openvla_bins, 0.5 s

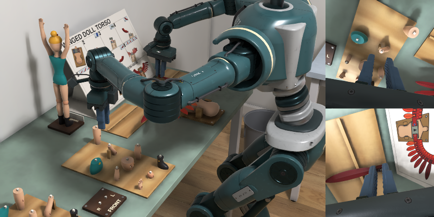R -11 -146 1996, -6 85 53, -87 -30 39, 11. L -177 42 1453, -1 86 51, 29 -48 83, 22. Base. Camera 909, 1 -86 -50

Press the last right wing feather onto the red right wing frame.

132 110 114 128 121 122 20 128 128 128 128 128 128 50 128 128 128
